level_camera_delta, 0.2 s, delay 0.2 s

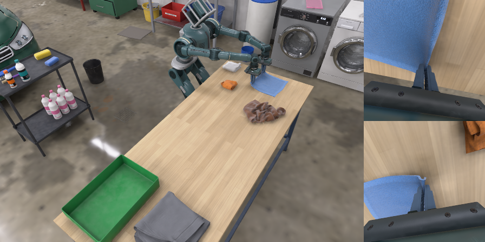R 520 1310 1796, 7 100 -5, -77 8 63, 4. L 636 1310 1938, 6 100 -5, -77 8 63, 4. Base. Camera 1350, -3 69 72, 100 4 0

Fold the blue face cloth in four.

R486472511500499500496 L485472512499500499496 B500500500
